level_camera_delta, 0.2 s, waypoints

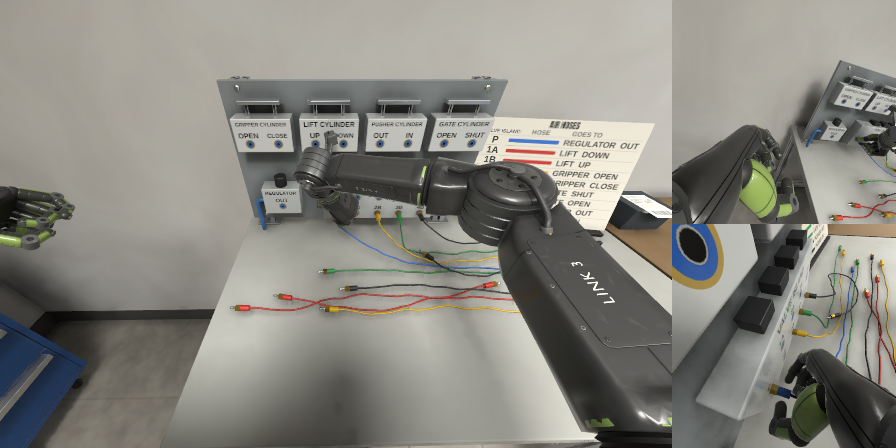R -7 391 515, -35 77 53, 92 40 2, 15, tips 17 26 106, 17 69 108, 6 43 74, -10 40 66, -22 39 59. L -437 254 291, 77 62 16, 19 1 -98, 15, tips 17 -25 107, 17 -68 108, 6 -44 74, -10 -40 66, -21 -39 60. Base. Camera 1342, 0 65 76, 100 0 0

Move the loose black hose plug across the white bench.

R502496499500500500501t500500500i500500500m500500500r500500500l500500500 L506503507500494501501t500500500i499500500m500500500l500500500 B500500500
